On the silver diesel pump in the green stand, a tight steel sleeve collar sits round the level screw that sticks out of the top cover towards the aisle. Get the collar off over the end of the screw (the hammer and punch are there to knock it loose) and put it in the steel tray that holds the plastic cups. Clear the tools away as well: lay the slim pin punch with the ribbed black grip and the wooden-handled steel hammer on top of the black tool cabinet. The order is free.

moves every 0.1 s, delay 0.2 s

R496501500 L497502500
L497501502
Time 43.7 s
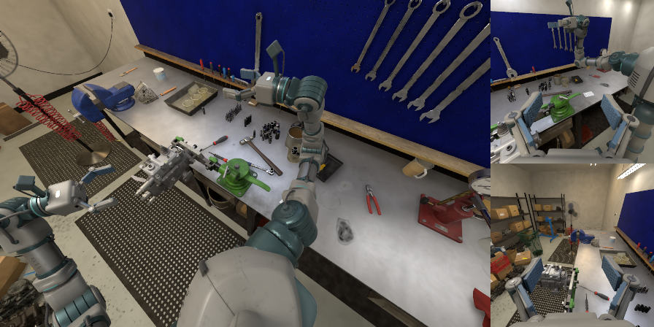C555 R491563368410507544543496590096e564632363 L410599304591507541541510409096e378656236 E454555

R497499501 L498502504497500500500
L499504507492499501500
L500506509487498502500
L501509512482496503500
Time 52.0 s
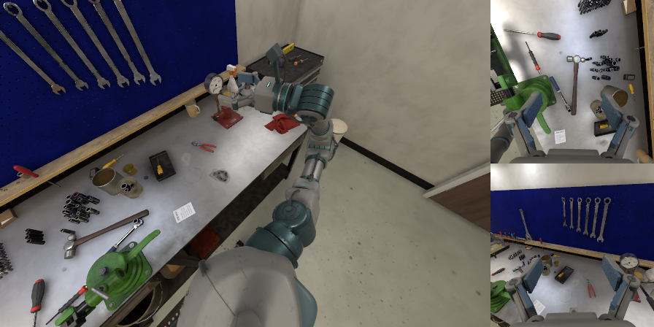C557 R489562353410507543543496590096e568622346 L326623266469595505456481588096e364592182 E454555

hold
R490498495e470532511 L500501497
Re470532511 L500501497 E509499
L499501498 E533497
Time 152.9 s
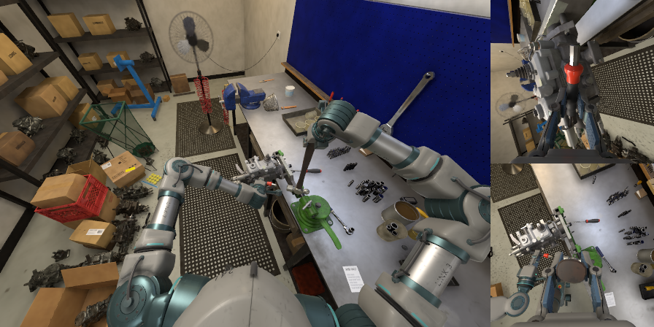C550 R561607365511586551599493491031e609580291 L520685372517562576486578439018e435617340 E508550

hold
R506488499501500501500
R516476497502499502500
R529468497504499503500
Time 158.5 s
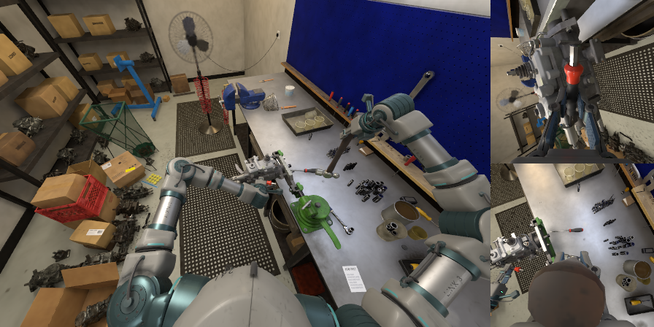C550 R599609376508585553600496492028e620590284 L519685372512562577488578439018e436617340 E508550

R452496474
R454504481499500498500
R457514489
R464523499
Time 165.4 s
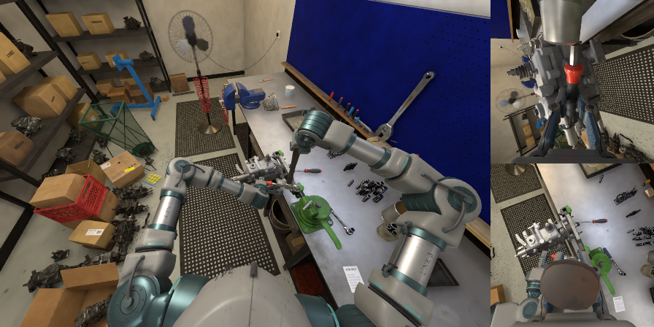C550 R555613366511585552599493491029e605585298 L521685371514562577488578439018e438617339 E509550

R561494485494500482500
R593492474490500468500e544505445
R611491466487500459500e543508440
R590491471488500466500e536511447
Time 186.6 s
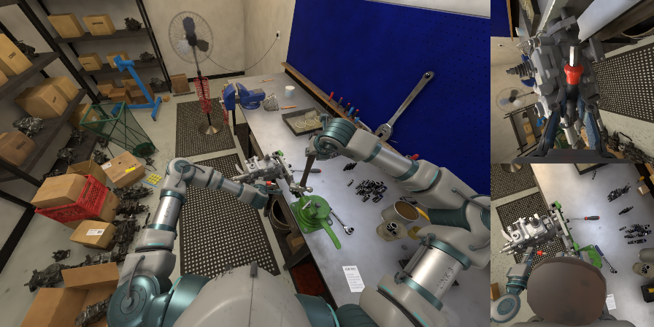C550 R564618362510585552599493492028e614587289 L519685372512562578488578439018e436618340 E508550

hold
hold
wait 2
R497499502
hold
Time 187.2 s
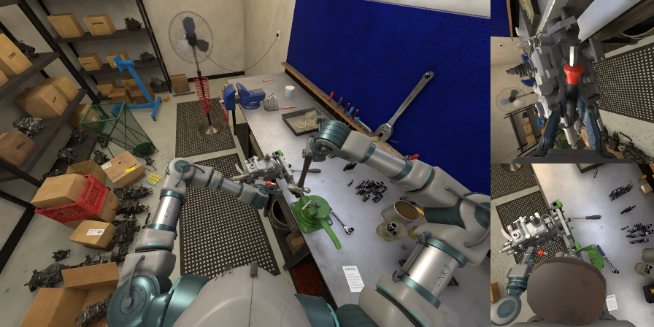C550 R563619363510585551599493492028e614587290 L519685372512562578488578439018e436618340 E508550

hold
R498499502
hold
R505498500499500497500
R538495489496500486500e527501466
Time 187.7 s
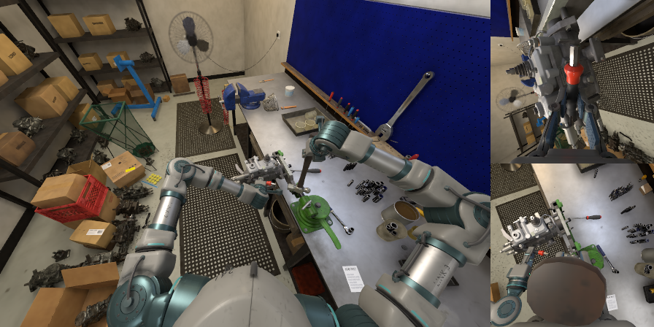C550 R562619363510585551599493492028e613587291 L519685372512562578488578439018e436618340 E508550

R576492477492500473500e536501451
R604490468488500461500e538504444
R606490467487500460500e537512444
R567493479490501474500e528513457
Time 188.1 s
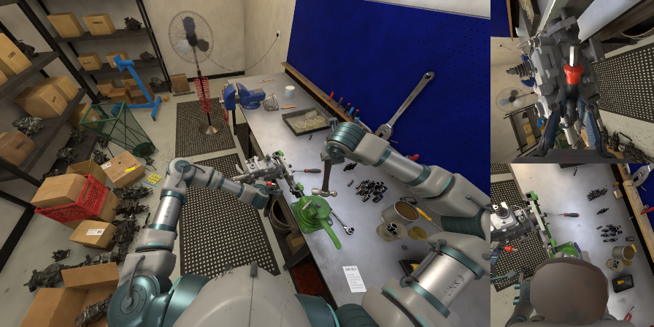C550 R585617356534583545594465493028e619586284 L520685372512562578488578439018e437618340 E508550

R510498497496501493500e513508480
R428503525505500517500e492498513
R361507546512500535500e472494541
R326510555515500547500e464503550
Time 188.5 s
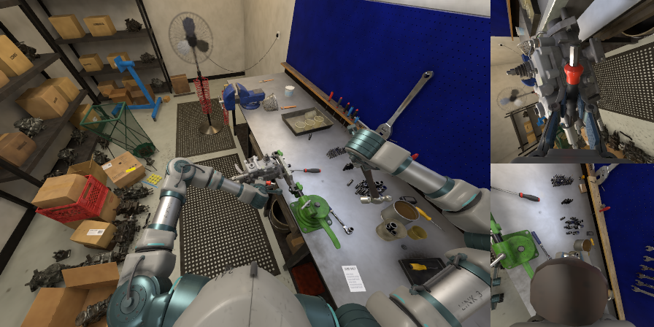C550 R604616350554575537582443497028e623587275 L518685373511562578488579440018e434617341 E508550

R342508550515499548500e473515538
R445500517507499522500e512513495
R545493485498499495490e547506456
R558492481498499493490e550507453
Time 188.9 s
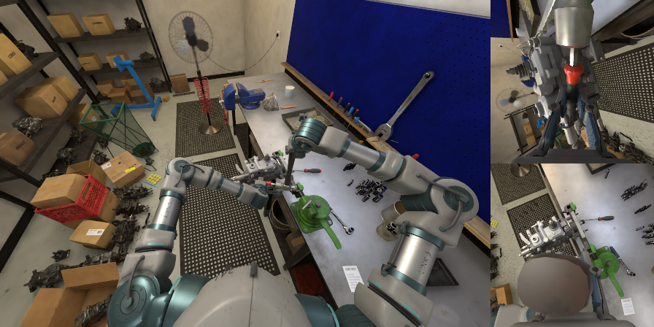C550 R544620368504585553600501491034e605586299 L520685372513562577487578439018e437617340 E508550

R536498490497499494490e533507467
R543496489495499486490e530504465
R576493480492500474490e538505451
R604491469489500462500e541508443 L496501502
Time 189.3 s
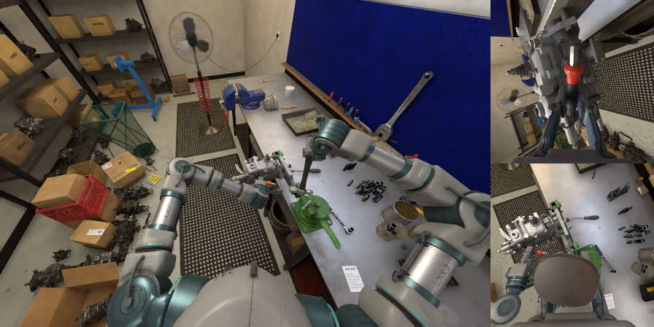C550 R564618362514585550599489492028e612587291 L519685373511562578488579439018e436618341 E508550

R606491466487500460500e539512442
R568493478490501474500
R511498497496501494500
R429504525505501517500
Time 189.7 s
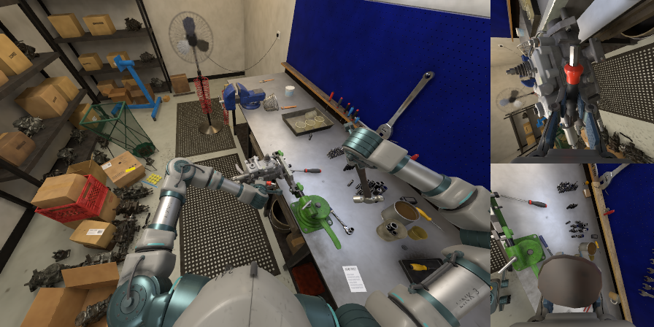C550 R607614349557573538580440498029e623587276 L519685373512562578488579439018e436618341 E508550

R361508546512500535500e471495542
R326510556515500547500e463502549
R342508549515499547500e473514537
R444500517507499522500e512513495
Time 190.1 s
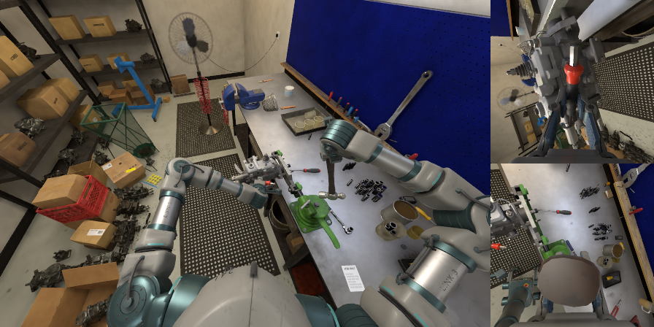C550 R570617360528584546596472492029e613585288 L517685373511562578488579439018e434617341 E508550

R545492486498499495490e547506457
R559492481497499494490e552508452
R537497489498499495490e535507465
R544497489496499487490e532505463
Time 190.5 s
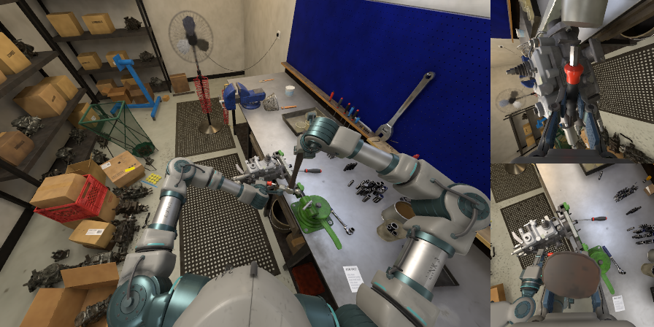C550 R559617363511585551599493491029e610587295 L520685372513562577488578439018e438618340 E509550

R577493480492500475490e539505451
R604491469488500463500e541507443
R605490467487500460500e538511443
R567493478490501473500
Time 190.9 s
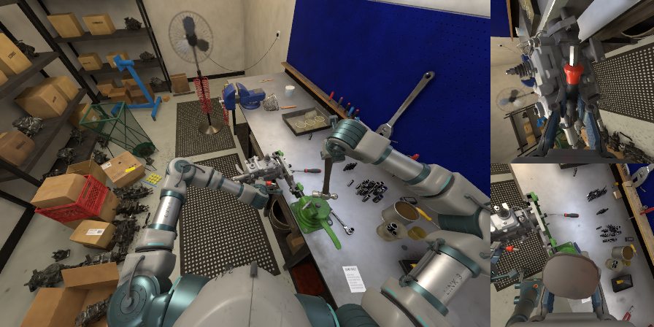C550 R585615356533583545594466493029e618587285 L519685372512562578488578439018e437617340 E508550

R510498497496501493500
R428503525505500517500
R361508546512500535500e472496541
R327510556515500548500e463502549
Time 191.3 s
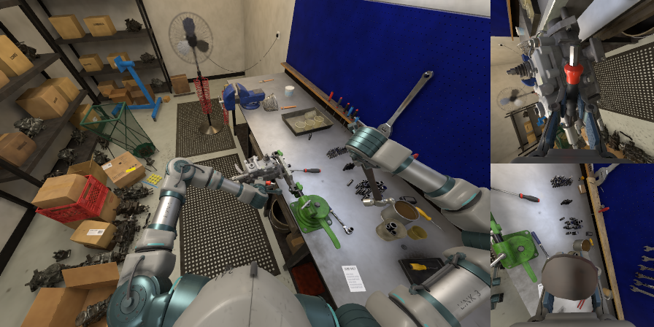C550 R603614350554575537582443497029e622587276 L518685373511562578488579440018e434617341 E508550

R342508550515500548500e472513537
R444500517507499522500e511513496
R546493485498499494490e547508458
R559492481498498495490e552508452
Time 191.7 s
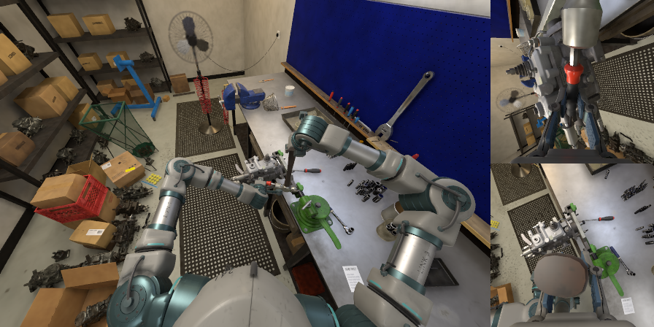C550 R544618368504585553600501491034e604587299 L519685372513562577487579439018e436617340 E508550

R536497490498499496490
R543496489496499488490
R577493480492500474490
R604491469488500462500e540506444
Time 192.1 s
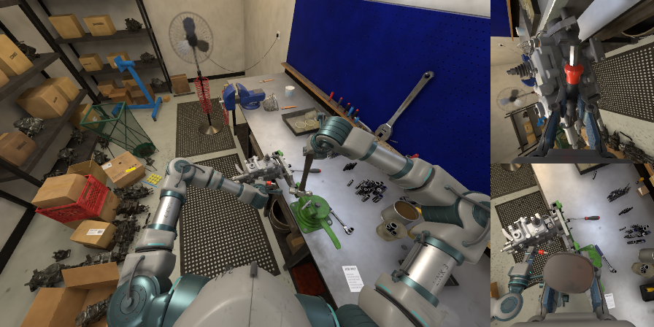C550 R564616362513585551599490492029e612588292 L519685373511562578488579439018e435617341 E508550

R605490467487500459500e537508443
R567493478491501473500e527510457
R511498497497501493500e514507478
R428504524505500518500e491498514
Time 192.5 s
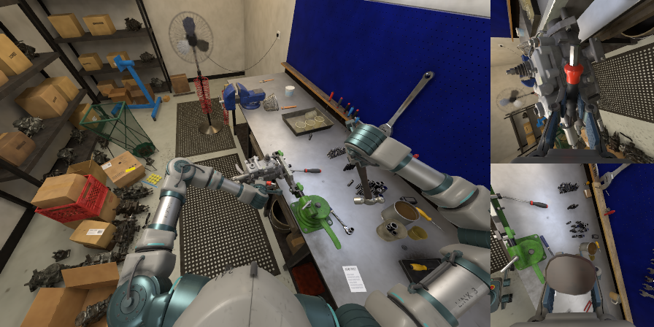C550 R606612350556574539580440498029e623588277 L519685373512562578488579439018e436618340 E508550

R361508546511500535500e470495543
R327510556515500548500e462505552
R342508550515500548500e471515539
R444500517507499522500e510513497
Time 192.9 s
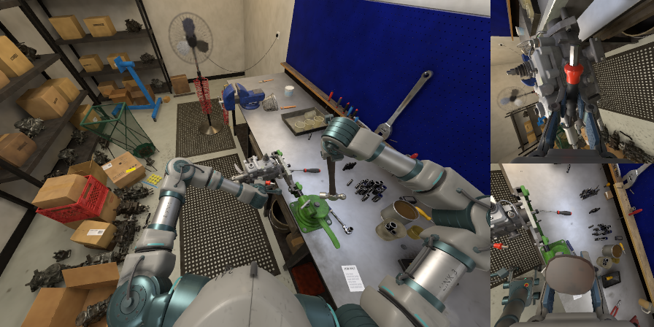C550 R570615360528584546596472493029e613585289 L517685373511562578488579439018e434617341 E508550

R544493486499498496490e546507458
R559492481498498495490e553508452
R537497489497499496490
R544496489495499488490
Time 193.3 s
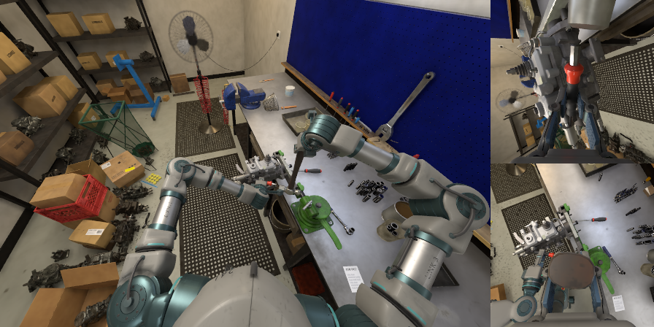C550 R559615363510585552599494491030e609587296 L520685372513562577488579439018e438617340 E509550

R577494480492500474490
R604491470489500462500e541506443
R606489467488500460500e538509442
R568493478491500473500e528510456
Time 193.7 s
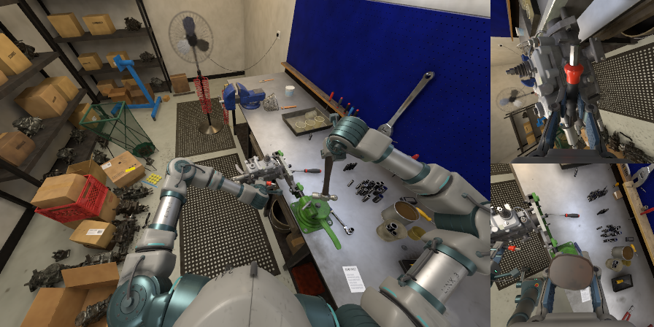C550 R584613356533583545594466494030e618588286 L519685372512562578488578439018e437618340 E508550

R510498496496501493500e513503477
R428503524505501518500e489489510
R361508546511500536500e469487539
R326509556515500547500e462499549
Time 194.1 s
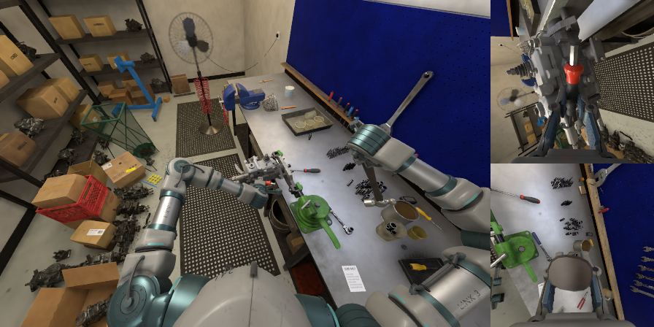C550 R603612350553576538583444497030e622588276 L518685373511562578488579440018e434617341 E508550

R342508550515499547500e471514539
R445500517507499522500e511514497
R546493486499499495490e545506458
R559491481498499493490
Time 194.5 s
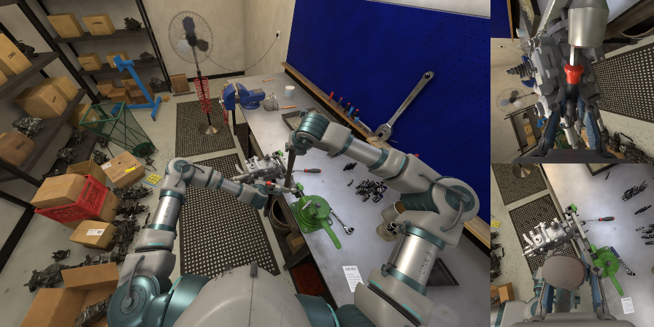C550 R544616368503585553600502491035e604585299 L519685372513562578487579440018e436617340 E508550

R529498491498499497490
R501499501499499500490
R495500504499500500490
hold
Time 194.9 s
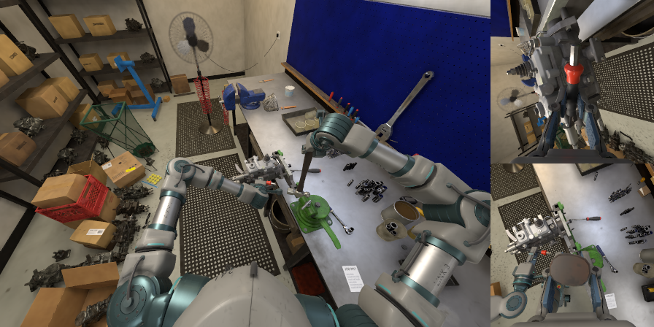C550 R561614363510585551599494492030e611586292 L518685373511562578488579440018e435617341 E508550

hold
hold
R499499502499500499500
hold
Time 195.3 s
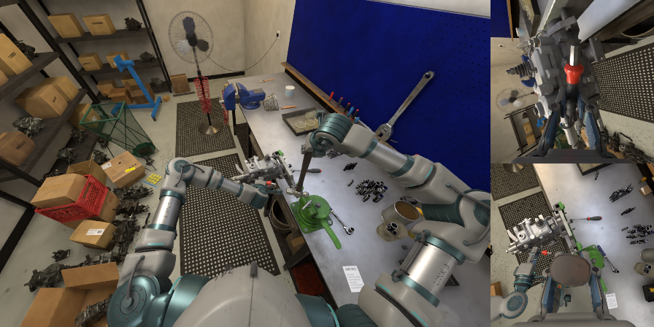C550 R560614363509585551599494492030e612586292 L519685372512562578488579439018e436617340 E508550

hold
hold
R541489488500499486500
R586481475499499472500
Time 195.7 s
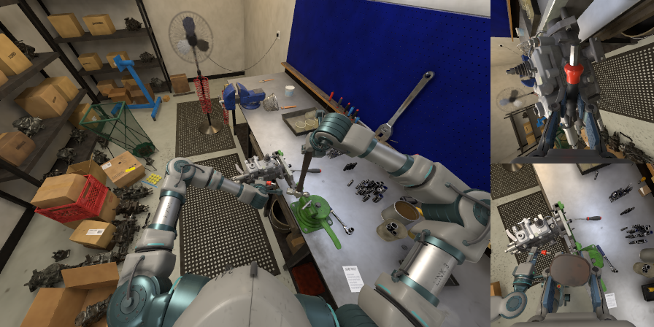C550 R561614363510585551599493492030e611586292 L519685372512562578488579439018e436617340 E508550

R614482466493499459500e546508435 L497501502
R608488467489499458500e538511440
R567493479491500473500e528513455
R509497497497501493500e514509478
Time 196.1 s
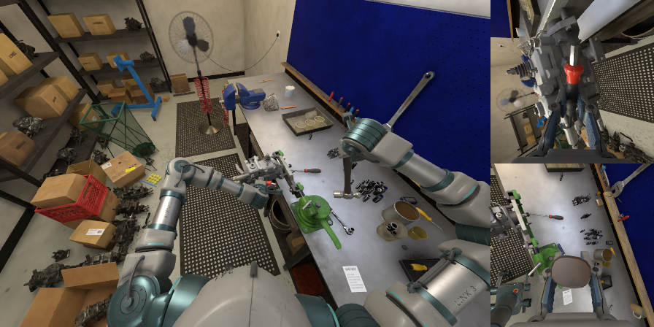C550 R597608352545576547587451495030e622586279 L519685372512562578488579439018e436617340 E508550

R427502524505501517500e491497515
R360507546511500535500e471492543
R326509556515500548500e463500551
R343508549515500548500e472513539
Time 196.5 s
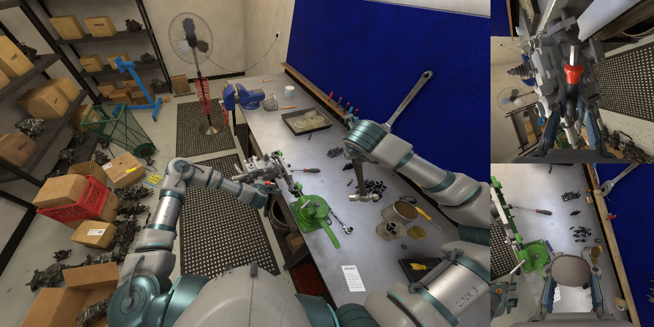C550 R588609355542577548589455494030e619585279 L517685373511562578488579440018e433617341 E508550

R445499516507499521500e511514497
R545492485498498494490e547507456
R561491481498498494490
R538497489498499495490
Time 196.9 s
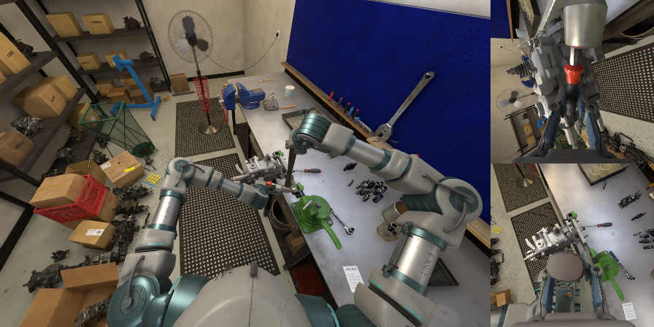C550 R550611366507581558600498491030e605585297 L520685371513562577488578439018e438617339 E509550

R545496489495500487490
R577493480492500474490
R604490469488500462500e542509441
R607490466487500459500e539512439
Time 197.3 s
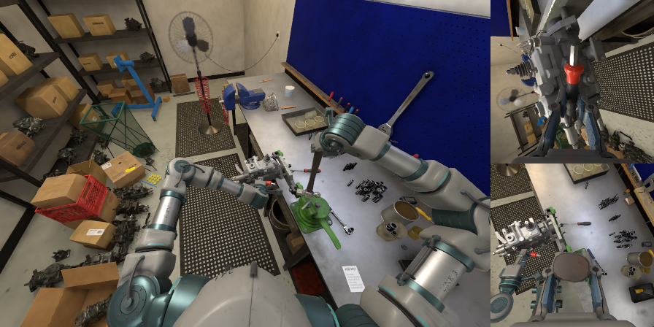C550 R573609359521582554598480492030e615586287 L519685372512562578488579439018e436617340 E508550

R568493477491500473500e529513453
R511498496497501493500e515509477
R429503524505501517500e492498514
R362507546511500535500e471493543
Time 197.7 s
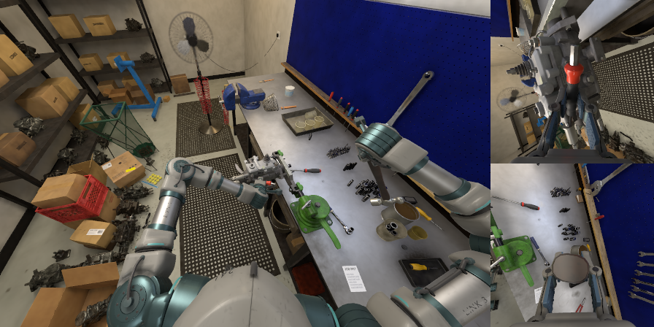C550 R608606349555571544579439498030e624587273 L518685373512562578488579440018e435617341 E508550

R327509556515500547500e462500552
R342507550515500547500e470511540
R445500517506499520500e509512498
R545492485498498494490e547509457
